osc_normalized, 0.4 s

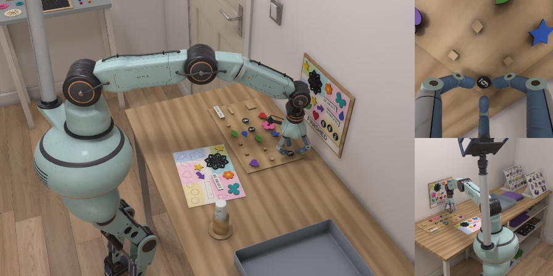R 551 -410 831, 0 0 -100, 100 -5 0, 35, tips 0 -25 133, 22 13 133, -22 13 133. Base. Camera -463 -1210 1968, 47 60 -65, 78 -62 -1

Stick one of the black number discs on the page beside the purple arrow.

[0.001, -0.003, -0.097, 0.001, 0.002, -0.042, 0.51, 0.000, 0.000, 0.000, 0.000, 0.000, 0.000, 0.000, 0.000, 0.000, 0.000, 0.000, 0.000]
